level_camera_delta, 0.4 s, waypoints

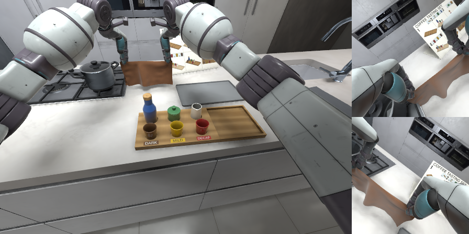R -49 269 780, 0 100 -1, -28 1 96, 0, tips 20 48 154, 26 64 155, 6 60 154. L -269 263 742, 1 100 0, 4 0 -100, 0, tips 19 -49 153, 28 -62 155, 6 -62 154. Base. Head 0 42. Camera 1361, 0 67 74, 100 0 0

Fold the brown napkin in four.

R506534466t504533486i503480491m501492495 L506535465500500500501t506470488i501520491m501507497 B500500500
